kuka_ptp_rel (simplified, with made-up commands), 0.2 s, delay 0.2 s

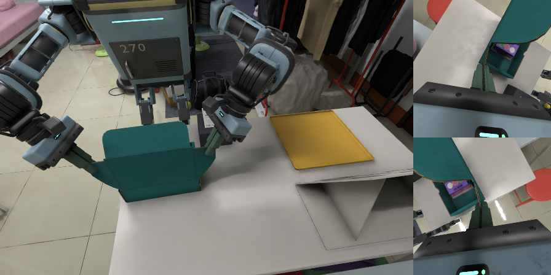R joints 92 25 -50 77 78 -88 -33, 623 -115 176, 12 46 -88, 96 -27 0, 2. L joints 98 38 -62 81 90 -80 -34, 615 175 180, 15 -48 -87, -95 -30 0, 2. Torso joints 425. Base. Camera 960 132 586, -69 7 -72, 13 99 -3

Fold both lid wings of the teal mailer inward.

R: PTP_REL {A1 -0.86, A2 -0.56, A3 -1.97, A4 8.09, A5 -10.61, A6 -2.37, A7 23.87}
R: GRIP(0.0)
L: PTP_REL {A1 -4.76, A2 -1.78, A3 4.79, A4 8.69, A5 -14.49, A6 -5.16, A7 24.41}
L: GRIP(0.0)
